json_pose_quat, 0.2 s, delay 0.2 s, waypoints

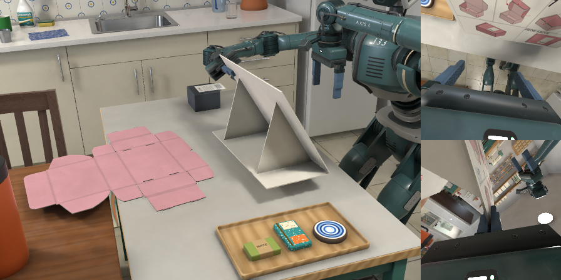R 564 -54 1066, -8 100 3, -86 -8 51, 3. L 371 191 1067, 0 0 -100, 0 -100 0, 110. Base. Camera 1000 1309 1515, -22 -87 -43, -96 27 -4
{"right": {"position": [0.564, -0.054, 1.066], "rotation": [0.330, -0.369, 0.592, 0.635], "gripper": 0.003}, "left": {"position": [0.371, 0.191, 1.067], "rotation": [0.000, 1.000, 0.000, 0.000], "gripper": 0.110}, "base": [0.000, 0.000, 0.000]}

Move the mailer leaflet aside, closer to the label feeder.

{"right": {"position": [0.568, -0.062, 1.066], "rotation": [0.331, -0.365, 0.588, 0.641], "gripper": 0.000}}
